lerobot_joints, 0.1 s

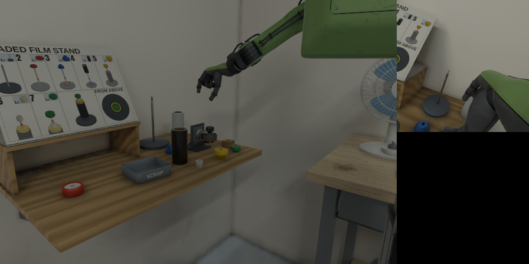R joints -35 98 110 -28 121, 510 -440 1141, 37 12 -92, 87 -38 30, 39, tips 15 9 124, 15 83 125, 6 44 74, -10 40 66. Torso joints 886. Base. Camera 78 531 1257, 42 -88 -25, -90 -43 0
{"j1.pos": -35.0, "j2.pos": 98.2, "j3.pos": 110.2, "j4.pos": -28.0, "j5.pos": 120.8, "grip.pos": 40, "thumb_x.pos": 15.3, "thumb_y.pos": 9.2, "thumb_z.pos": 124.4, "index_x.pos": 15.5, "index_y.pos": 82.5, "index_z.pos": 125.2, "middle_x.pos": 6.0, "middle_y.pos": 43.7, "middle_z.pos": 74.1, "ring_x.pos": -10.0, "ring_y.pos": 40.2, "ring_z.pos": 66.1, "t1.pos": 886.0, "forward.pos": 0.0, "left.pos": 0.0, "turn_left.pos": 0.0}

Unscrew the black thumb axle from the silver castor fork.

{"j1.pos": -27.3, "j2.pos": 80.9, "j3.pos": 113.6, "j4.pos": -39.1, "j5.pos": 109.9, "grip.pos": 20, "thumb_x.pos": 15.3, "thumb_y.pos": 14.2, "thumb_z.pos": 124.4, "index_x.pos": 15.5, "index_y.pos": 76.5, "index_z.pos": 125.2, "middle_x.pos": 6.0, "middle_y.pos": 42.7, "middle_z.pos": 74.1, "ring_x.pos": -10.0, "ring_y.pos": 40.2, "ring_z.pos": 65.1, "t1.pos": 886.0, "forward.pos": 0.0, "left.pos": 0.0, "turn_left.pos": 0.0}
